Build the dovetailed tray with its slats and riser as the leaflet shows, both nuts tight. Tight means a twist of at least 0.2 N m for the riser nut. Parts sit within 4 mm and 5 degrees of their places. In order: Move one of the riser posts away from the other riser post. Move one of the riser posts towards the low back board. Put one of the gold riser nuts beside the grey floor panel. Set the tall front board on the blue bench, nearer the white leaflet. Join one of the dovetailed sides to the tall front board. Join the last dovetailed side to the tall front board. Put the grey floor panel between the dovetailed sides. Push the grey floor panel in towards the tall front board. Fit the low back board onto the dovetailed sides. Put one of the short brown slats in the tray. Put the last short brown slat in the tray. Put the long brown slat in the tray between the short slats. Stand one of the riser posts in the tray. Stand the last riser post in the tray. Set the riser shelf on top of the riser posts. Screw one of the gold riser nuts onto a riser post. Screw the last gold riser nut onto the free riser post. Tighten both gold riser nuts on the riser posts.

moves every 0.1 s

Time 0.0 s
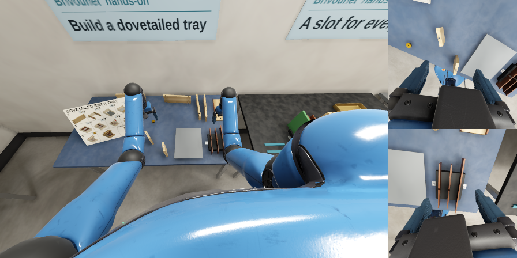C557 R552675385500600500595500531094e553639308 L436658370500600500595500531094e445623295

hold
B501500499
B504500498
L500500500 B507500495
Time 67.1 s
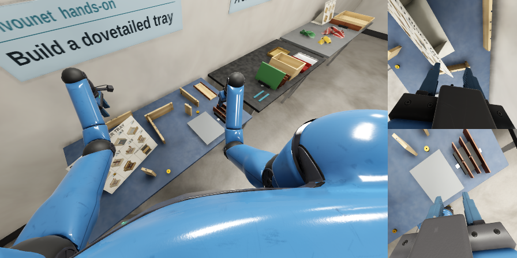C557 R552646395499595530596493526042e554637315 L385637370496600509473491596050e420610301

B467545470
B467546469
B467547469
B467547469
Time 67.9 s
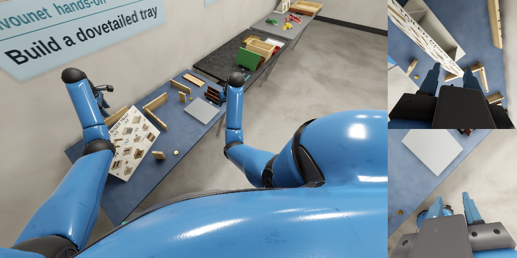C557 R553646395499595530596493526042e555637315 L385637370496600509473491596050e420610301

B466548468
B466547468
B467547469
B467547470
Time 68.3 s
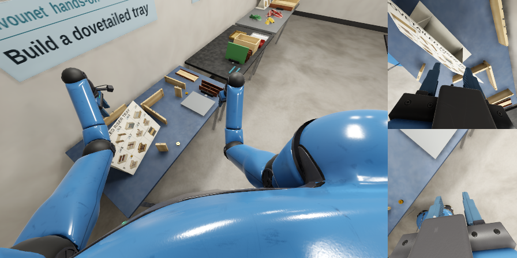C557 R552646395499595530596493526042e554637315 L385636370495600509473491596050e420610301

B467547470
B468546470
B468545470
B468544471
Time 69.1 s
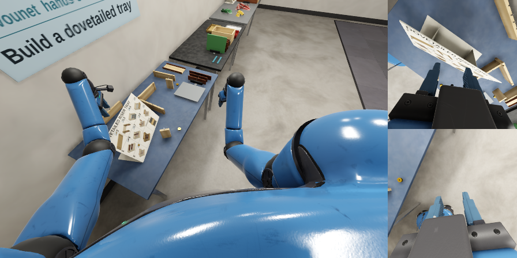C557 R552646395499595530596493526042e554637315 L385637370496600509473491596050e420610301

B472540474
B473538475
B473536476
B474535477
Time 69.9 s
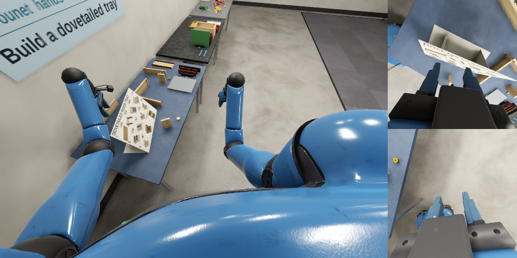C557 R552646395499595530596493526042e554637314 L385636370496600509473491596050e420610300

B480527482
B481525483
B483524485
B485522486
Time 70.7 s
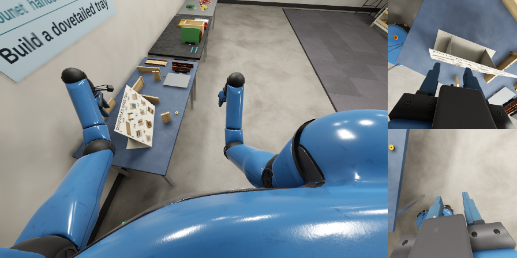C557 R553646395499595530596493526042e554636313 L385637370496600509473491596050e420610300

B491511492
B493509493
B494508495
B496506497
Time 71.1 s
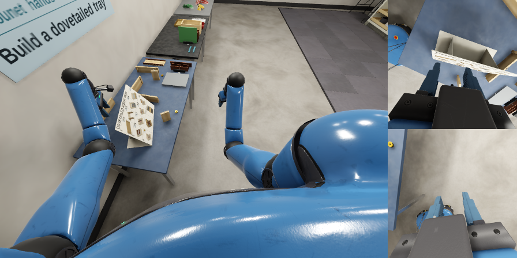C557 R552646395499595530596493526042e554637313 L385636370496600509473491596050e419610299

B497503498
B499501499
B501504498
B504510495
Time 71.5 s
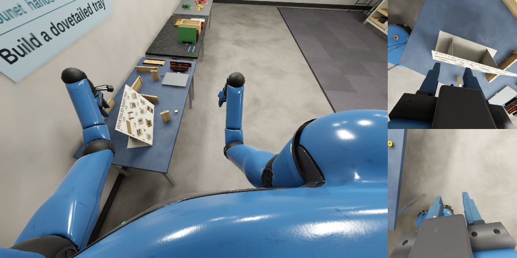C557 R552646395499595530596493526042e553637312 L385636370496600509473490596050e419610299

B506517492
B508524489
B510531485
B513537482
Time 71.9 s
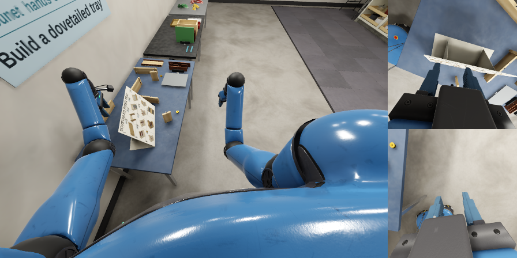C557 R552646395499595530596493526042e555637312 L385636370495600509473490596050e420610298

B515542480
B517547477
B518552474
B520556472
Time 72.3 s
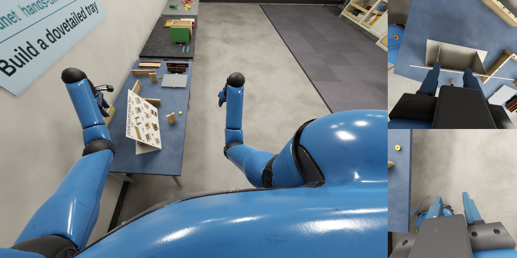C557 R552646395499595530596493526042e553637312 L385636370495600509473490596050e418610299

B521559471
B522562470
B523564469
B524565468
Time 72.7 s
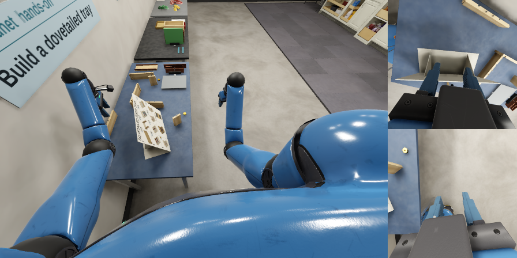C557 R553646395499595530596493526042e557637313 L385636370496600509473490596050e422610298

B523565467
B523565467
B523564468
B523562470
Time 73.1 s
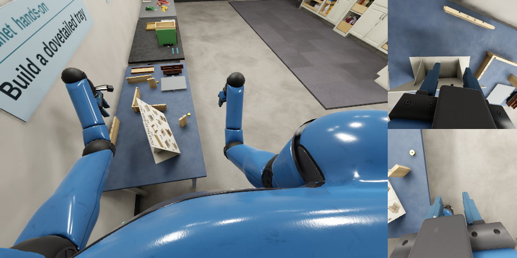C557 R553646395499595530596493526042e557637313 L385637370496600509473491596050e422610298

B521560471
B520557472
B519553474
B517549476
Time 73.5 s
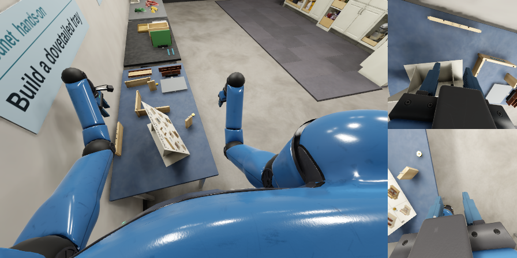C557 R553646395499595530596493526042e557636313 L385637370496600509473491596050e422610298

B515543478
B513538481
B511532485
B508526488
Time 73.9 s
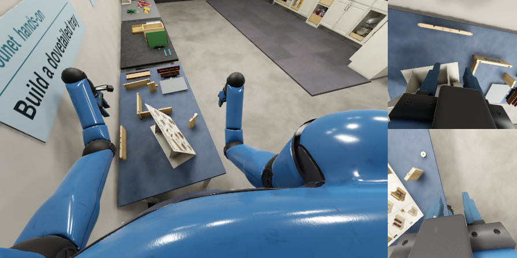C557 R553646395499595530596493526042e556636312 L385637370496600509473491596050e421610299

B506519491
B504512494
hold
hold
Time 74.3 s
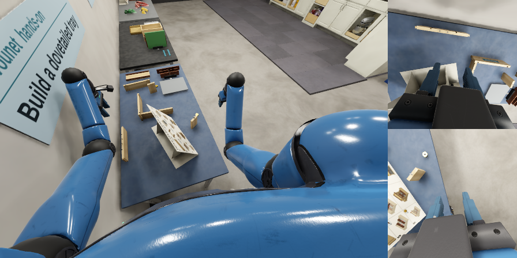C557 R553646395499595530596492526042e555636312 L385637370496600509473491596050e420610299

hold
hold
hold
hold
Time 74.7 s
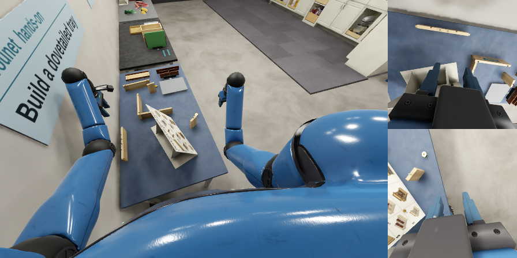C557 R552646395499595530596493526042e553637312 L385636370495600509473491596050e419610299

hold
R500502500 L500502500
R501508500e500508500 L501507500e500508500
R502514500e500515501 L502513500e500515500
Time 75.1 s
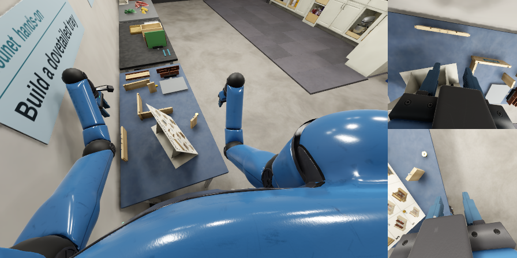C557 R553647395499595530596493526042e554637312 L385637370496600509473490596050e419610299

R501518500e500519500 L501518500e500519500
R500522500e500520498 L500522500e500520499
R499524500e500521497 L499524500e500521499
R499521499e500520499 L499521500e500520500
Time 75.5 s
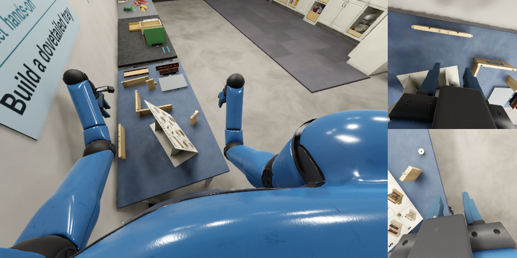C557 R553648395499595530596493526042e554636311 L385638370496600508473491596050e419609299

R500519499e500520500 L500519499e500520500
R500519500e500520500 L500519499e500520500
R500520500e500520500 L500519500e500520500
R500520500e500520500 L500520500e500520500
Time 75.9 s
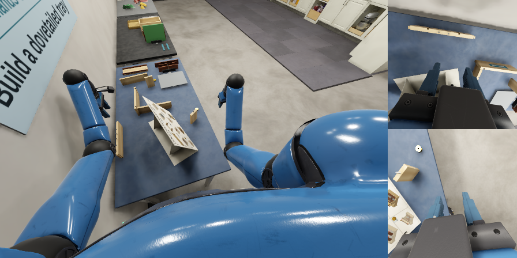C557 R552648395499595530596493526042e554636311 L385638370496600509473491596050e419609299

R500520500e500520500 L500520500e500520500
R500519500e500520500 L500519500e500520500
R500518499e500520500 L500518500e500520500
R501520499e500520500 L501520500e500520500
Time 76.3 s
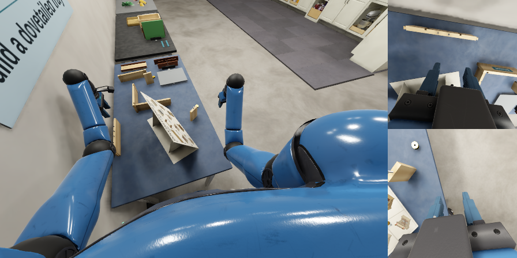C557 R553648395499595530596493526042e554636311 L385638370496600509473491596050e419609299

R501520500e500520500 L501519499e500520500
R500519500e500520500 L500519499e500520500
R500519500e500520500 L499519500e500520500
R500519499e500520500 L500520500e500520500
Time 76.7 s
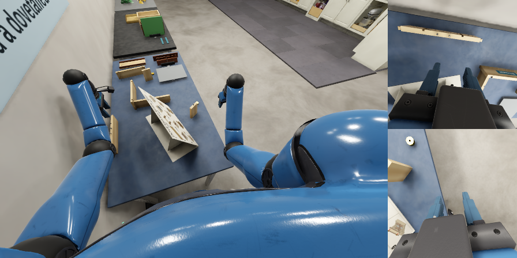C557 R553648395499595530596493526042e554636311 L385638370496600509473491596050e419609299

R500518499e500520501 L500518500e500519500
R500514500e500518503 L500514500e499518501
R500508500e500513503 L500508500e499512501
R500503500
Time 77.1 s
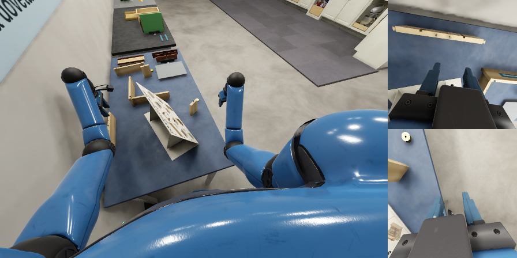C558 R553646395499595530596493526042e554636312 L385636370496600509473491596050e419609299

L500500499
hold
hold
hold
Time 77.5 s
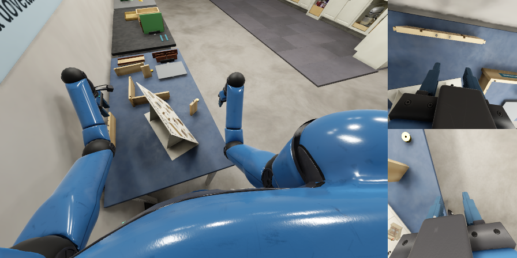C557 R553646395499595530596493526042e554636312 L385636370496600509473491596050e419610299

L499503498500509500500
L496505496499520500500
L493507493499529500500
L492508491499536500500
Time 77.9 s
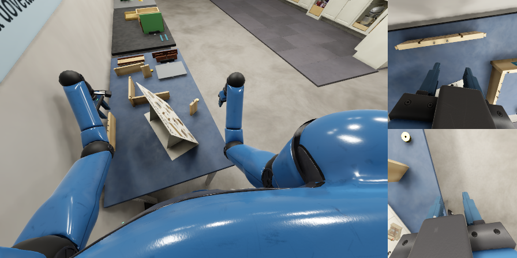C557 R553646395499595530596493526042e554636312 L383638369498600509500491600050e418611298

L491509490498539501500
L491509491497540501500
L491509491497540501500
L491509491497540502500
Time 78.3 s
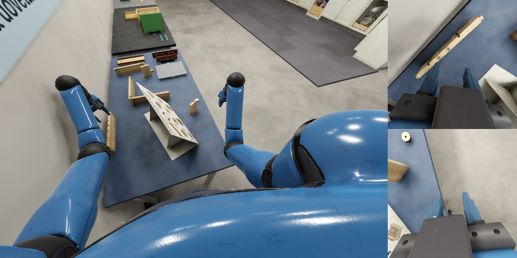C557 R553646395499595530596493526042e554636312 L379643364501600504564496577050e415611296

L491509490497539502500
L492508491497537501500
L493507493498530501500
L495505495499521502500
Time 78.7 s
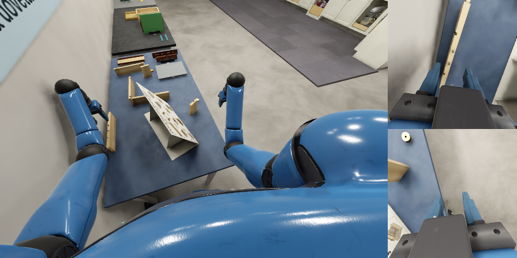C557 R553646395499595530596493526042e554636312 L376646361501600501592499540050e414612295

L497502497499511501500
hold
hold
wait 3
L501500500
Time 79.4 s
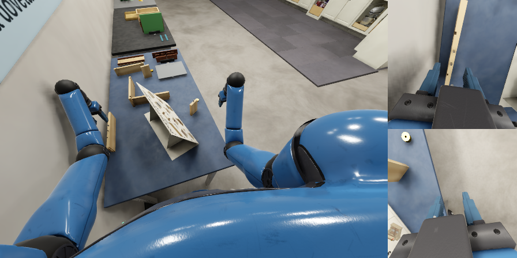C557 R553646395499595530596493526042e554636312 L375647360500600500595500531050e414612295

hold
hold
hold
L500513500
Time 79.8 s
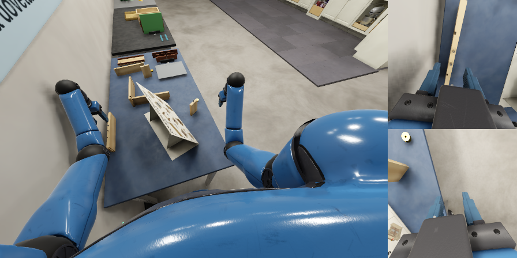C557 R553646395499595530596493526042e554637312 L375648360500600500595500531050e414612295

L501527500
L501535499
L500535500
L500533499
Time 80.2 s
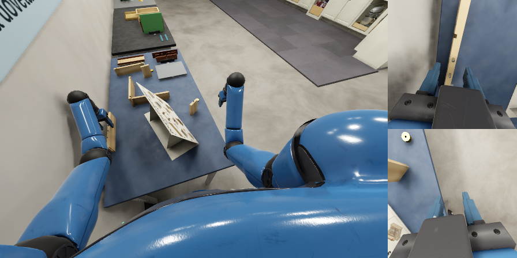C557 R553646395499595530596493526042e554636312 L375663360500600499595500531050e415615292

L500529500
L500522500
L500516500
L500514500
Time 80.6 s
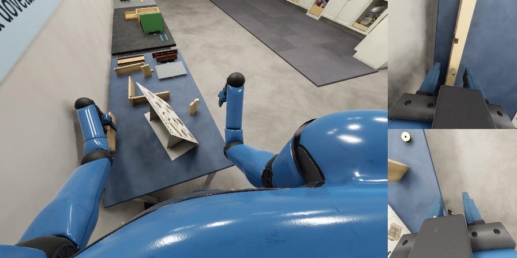C557 R553646395499595530596493526042e554636312 L375673360500600500595500531050e416616292

L500514499
L500513499
L500512500
L500507500
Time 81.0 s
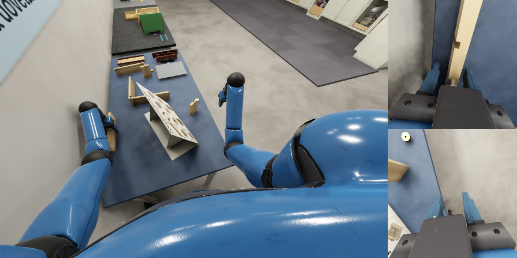C557 R553646395499595530596493526042e554636312 L375678360500600500595500531050e416617291

hold
hold
L501499499500500500460
L501500499500500500460
L500500500500500500460
